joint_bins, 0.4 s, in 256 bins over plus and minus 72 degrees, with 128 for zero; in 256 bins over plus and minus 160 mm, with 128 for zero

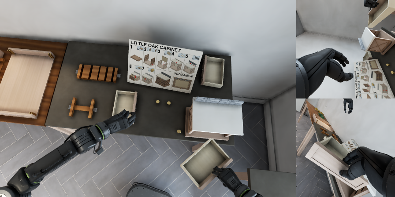R joints 51 77 -69 127 84 -25 -12, 440 -174 1138, 20 27 -94, 54 77 34, 11, tips 11 24 104, 20 48 105, 5 49 105, -8 36 47, -18 35 43. L joints 90 85 -83 123 87 -27 -33, 523 268 1308, 70 -1 -71, -35 87 -35, 28, tips 13 -19 105, 20 -60 106, 5 -59 105, -8 -34 55, -18 -33 50. Torso joints 912. Base. Camera 360 130 2087, 32 10 -94, 32 -95 1

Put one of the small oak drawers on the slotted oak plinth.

89 111 148 118 45 123 196 0 128 128 128 128 128 128 128 128 128 128 128 128 128 128 128 128 128 128 128 128 128 128 85 128 128 128 128 128 128 128 128 128 128 128 128 128 128 128 128 128 128 128
